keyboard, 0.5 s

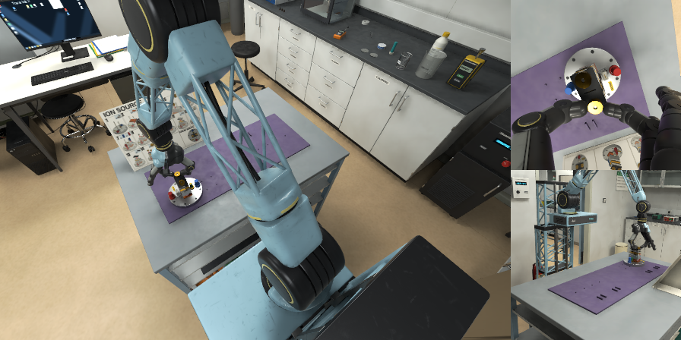R -329 788 577, 0 100 0, -99 0 -13, 23, tips 0 -25 158, 30 107 169, 0 21 160, -30 107 171. Base. Camera 914, 0 80 61, 100 0 0

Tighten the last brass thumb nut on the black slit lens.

> s1 q58 z4 thumb 0 -1 0 index 0 10 -7 middle 0 2 0 ring 0 11 -9
